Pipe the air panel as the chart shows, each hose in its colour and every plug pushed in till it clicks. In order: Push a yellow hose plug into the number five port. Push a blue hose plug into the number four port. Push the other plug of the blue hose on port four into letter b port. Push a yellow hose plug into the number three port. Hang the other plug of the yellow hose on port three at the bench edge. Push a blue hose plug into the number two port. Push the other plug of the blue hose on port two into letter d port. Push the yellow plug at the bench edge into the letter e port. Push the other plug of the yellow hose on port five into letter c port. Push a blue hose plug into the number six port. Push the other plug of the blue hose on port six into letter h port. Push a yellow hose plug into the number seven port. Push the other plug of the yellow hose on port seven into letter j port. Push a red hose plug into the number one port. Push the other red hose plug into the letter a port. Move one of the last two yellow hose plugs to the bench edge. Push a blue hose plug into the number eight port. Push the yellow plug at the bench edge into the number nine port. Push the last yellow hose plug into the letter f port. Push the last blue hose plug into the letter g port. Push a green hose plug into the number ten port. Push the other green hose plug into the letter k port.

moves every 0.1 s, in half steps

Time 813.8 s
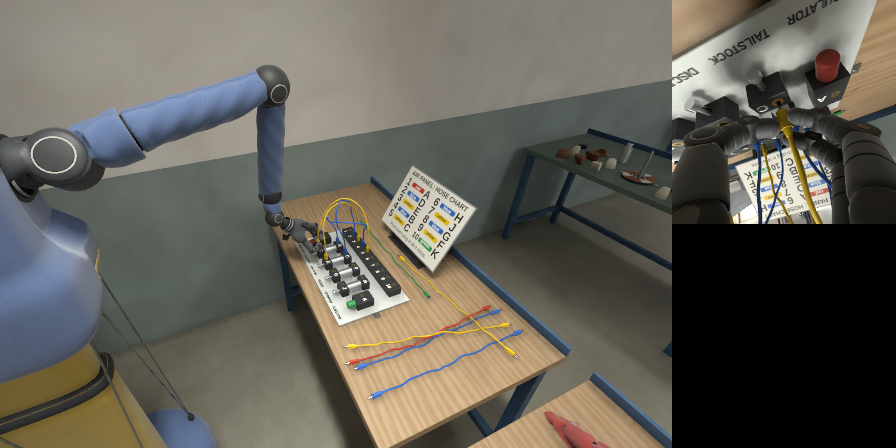C534 R477728550564571529494467594005t500484659i515513662m485509660e447554517

R500502497
R497502497
hold
hold
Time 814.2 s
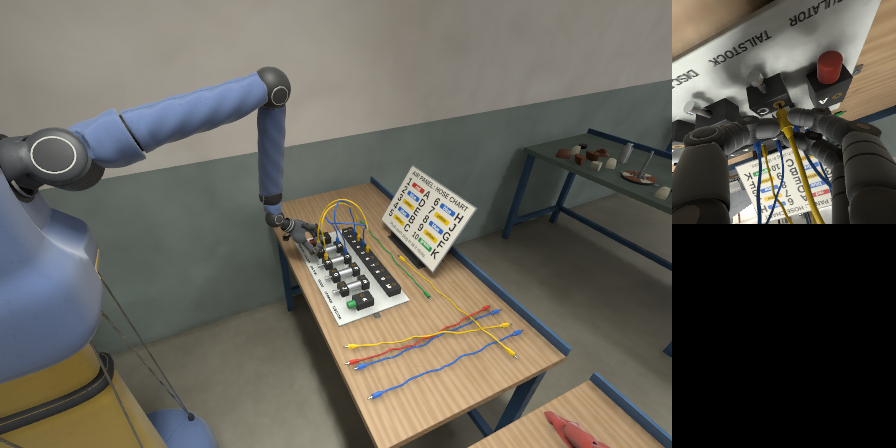C534 R477729550564571529494467594005t500484659i515513662m485509660e448555516

hold
hold
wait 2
R501498499t500504498i500495497m500498499
R503498497t500508496i500492495m500495497
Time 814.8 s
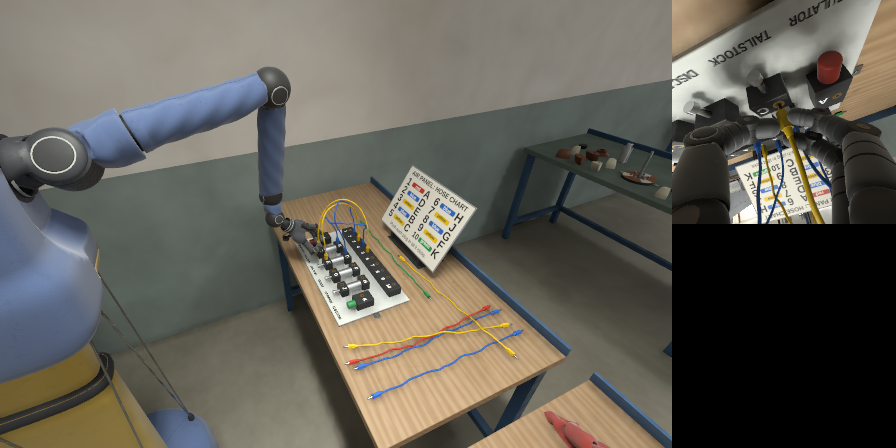C534 R477729550564571529494467594005t500484659i515513661m485509660e448555516

Rt500511494i500489494m500493496
R501498499t500512494i500489494m500494496
R500502500t500510495i500489495m500496498
R499506499t500511494m500496498
